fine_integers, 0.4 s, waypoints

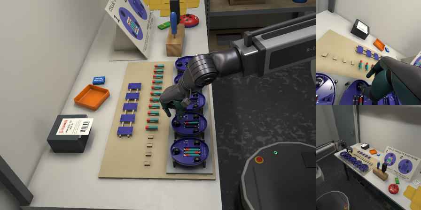R 615 132 88, -8 3 -100, 90 -42 -8, 7, tips 15 30 122, 15 68 123, 6 36 86, -9 31 78, -19 32 71. Base. Camera 546 790 778, 13 -71 -69, -99 -8 -10
61471,13206,8829,-25917,-16574,784,711,1501,2964,12164,1523,6755,12274,599,3595,8605,-915,3123,7819,-1865,3190,7060,0,0,0

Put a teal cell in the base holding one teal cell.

65469,12640,8169,-18390,-25123,616,802,1495,2814,12210,1528,6683,12271,598,3595,8721,-819,3121,7822,-1772,3291,7062,-11,10,3
